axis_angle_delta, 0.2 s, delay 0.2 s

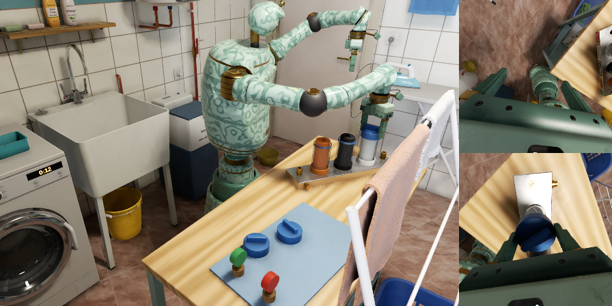R 591 -131 1013, 0 0 -100, 73 -68 0, 72. L 483 247 1168, 0 0 -100, 0 -100 0, 110. Base. Camera 481 -1388 1539, -31 82 -47, 94 35 -1

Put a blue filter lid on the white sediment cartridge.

right position: 0.1 -0.1 -0.2; rotation: 0.00 -0.05 -1.00 13.0; gripper: 6.4
left position: 0.1 0.0 0.0
base: 0.0 0.0 0.0
